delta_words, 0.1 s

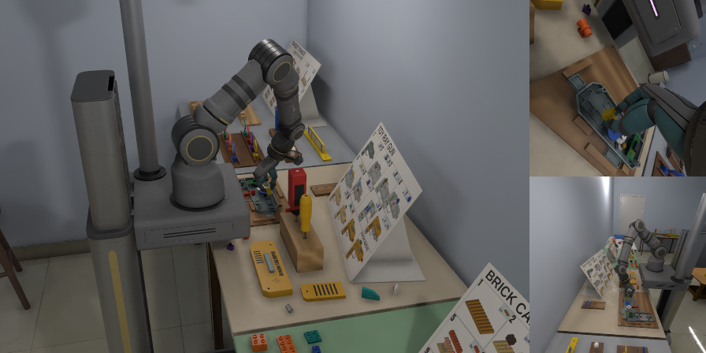R 3 839 1528, 16 96 23, -96 21 -21, 3, tips 13 28 104, 13 50 106, 5 37 53. Base. Camera 901, 0 46 89, 100 1 0

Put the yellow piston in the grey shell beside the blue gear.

R down 3 away 1 tipaway 0 close 3t501508498i501492498m500500500 B500500500
